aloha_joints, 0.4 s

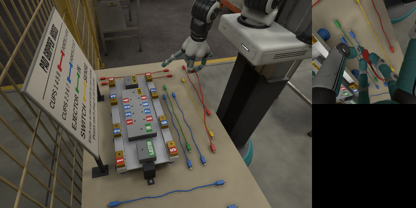R joints -22 10 139 -11 34 -64, 374 102 188, -1 -12 -99, -10 99 -12, 16, tips 0 -14 147, 113 -37 129, 11 13 148, -11 13 148, -112 -37 129. Torso joints 806. Base. Camera 678 719 668, -16 -67 -73, -97 23 1
[-0.392, 0.172, 2.428, -0.192, 0.601, -1.121, 0.10, 0.000, -0.014, 0.147, 0.113, -0.037, 0.129, 0.011, 0.013, 0.148, -0.011, 0.013, 0.148, -0.112, -0.037, 0.129, 0.806, 0.000, 0.000, 0.000]

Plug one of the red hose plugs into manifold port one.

[-0.234, 0.037, 2.450, 0.282, 0.680, -1.690, 0.08, 0.000, -0.014, 0.147, 0.113, -0.037, 0.129, -0.013, 0.009, 0.137, 0.013, 0.008, 0.137, -0.113, -0.037, 0.129, 0.806, 0.000, 0.000, 0.000]
